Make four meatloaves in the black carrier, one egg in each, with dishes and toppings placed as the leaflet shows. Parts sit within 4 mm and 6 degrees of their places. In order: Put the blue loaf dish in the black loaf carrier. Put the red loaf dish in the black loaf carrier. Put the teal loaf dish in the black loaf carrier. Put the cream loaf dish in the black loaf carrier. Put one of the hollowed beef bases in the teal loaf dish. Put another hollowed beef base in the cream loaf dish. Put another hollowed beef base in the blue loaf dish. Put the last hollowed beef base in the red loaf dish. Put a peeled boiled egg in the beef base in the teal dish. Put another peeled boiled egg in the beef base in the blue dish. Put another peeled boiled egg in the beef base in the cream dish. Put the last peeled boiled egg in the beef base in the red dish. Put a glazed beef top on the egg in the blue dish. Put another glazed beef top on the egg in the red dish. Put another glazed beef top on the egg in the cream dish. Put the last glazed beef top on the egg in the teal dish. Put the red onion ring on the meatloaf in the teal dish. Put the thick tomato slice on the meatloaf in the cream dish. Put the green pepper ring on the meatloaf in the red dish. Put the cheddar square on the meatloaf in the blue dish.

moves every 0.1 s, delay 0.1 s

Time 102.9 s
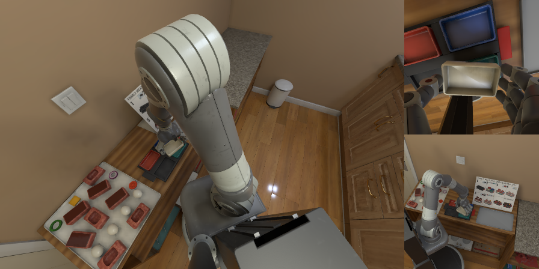C557 R457675344500600501568500573107t500432676i530563678m500563678r470563678e494529295

R483507456499485500500
R485508462499488500500
R488509470499490500500
R492509478499492500500
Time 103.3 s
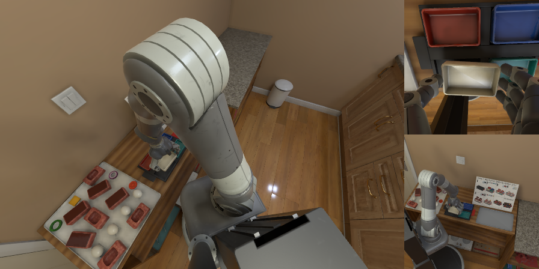C557 R450679325500600501550499586107t500432676i530563678m500563678r470563678e493528289

R495510487499495501500
R498507493
hold
R500500499500500500500
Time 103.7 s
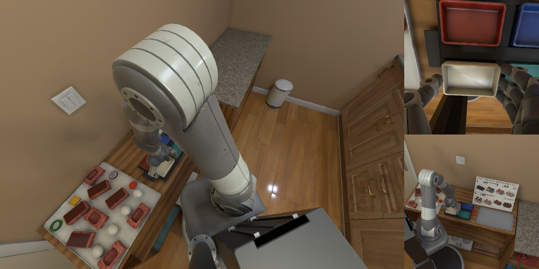C557 R448682320500600500545500589107t500432676i530563678m500563678r470563678e490529289

hold
hold
R500500500506499503500
R501501499510499506500
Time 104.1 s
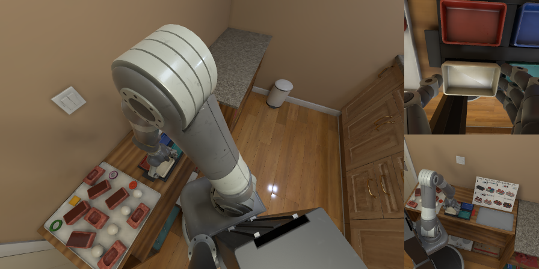C557 R448683320499600501545499589107t500432676i530563678m500563678r470563678e490529288

R501503497507500505500
R501505499
R501504499
R502502496
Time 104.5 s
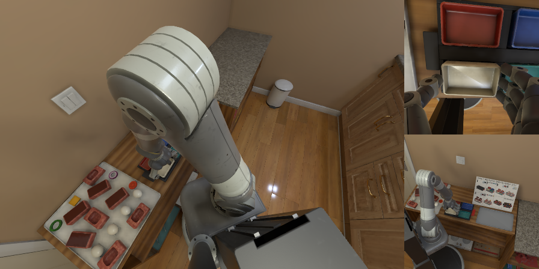C557 R448684319494599510544494589107t500432676i530563678m500563678r470563678e490529285

R502502497498499499500
R500505501495500497500
R499507504494500495500
R498507504494500496500
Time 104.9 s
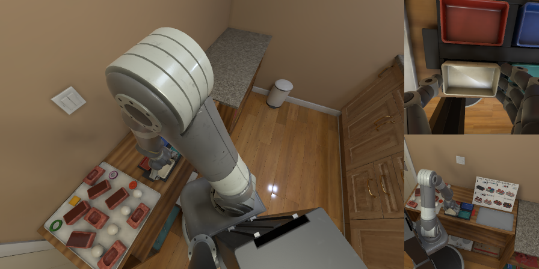C557 R448686319497600505544497590107t500432676i530563678m500563678r470563678e488530287

R498504502496500498500
hold
hold
Rt500509501i500496500m500496501r500496501
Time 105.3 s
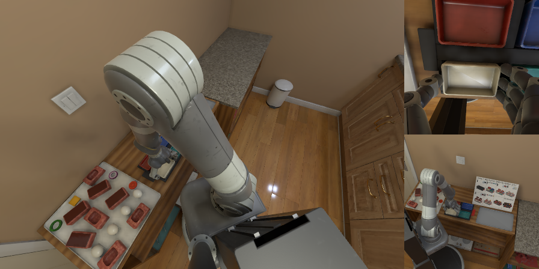C557 R448688320500600501544499590107t500432675i530563678m500563678r470562678e485532291

Rt500503500i500498500m500499500r500498500
Rt500499500i500501500m500501500r500501500
Rt500498500i500502500m500502500r500502500
Rt500497500i500504500m500503500r500503500
Rt500496500i500505500m500505500r500504500
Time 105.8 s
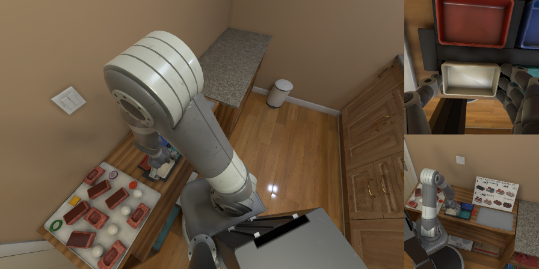C557 R448688320500600501544499590110t500430675i530564678m500564678r470564678e485532291

Rt500496500i500505500m500506500r500507500
R500500500t500498500i500504500r500505500
hold
Rr500503500
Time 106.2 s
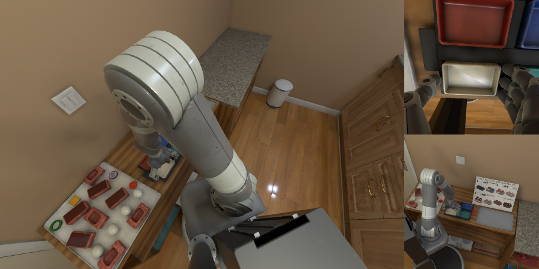C557 R447688320500600501544499590118t500427675i530568678m500568679r470568678e485532291

Rt500501500i500503499m500503499
Rr500504499
Rm500504499
hold
Ri500503500r500504500
hold
Rr500505500
Rm500504499
hold
R501499501r500505499
R501494502m500504500
R501487502
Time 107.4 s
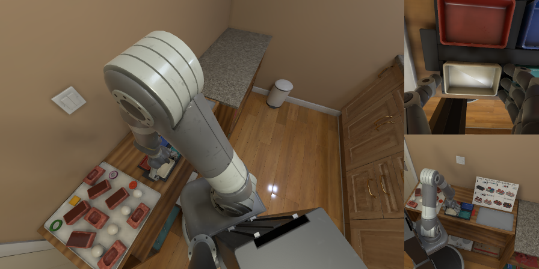C557 R447688319500600501544499590119t500428675i530570678m500570678r470570679e485532291

R500480502
R499474503500501500500i500500499r500504499
R494467506499503500500i500499500m500499500r500499500
R489463509499506500500m500497500r500497500
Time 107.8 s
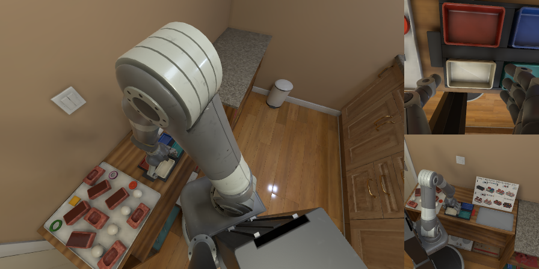C557 R447679320500600501545500590122t500428675i530572678m500573678r470574678e492528288

R483465515500509499500
R477469520500512499500i500499500
R472477524500514499500
R471485526500515500500
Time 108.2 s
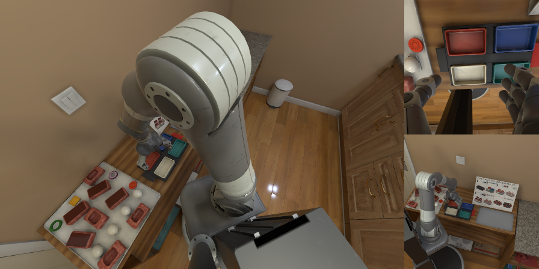C557 R440663326500600500556500583119t500428675i530571678m500571678r470571678e498526285

R472494524500515500500
R475501522500514500500
R479507519500511500500
R484511515500508501500
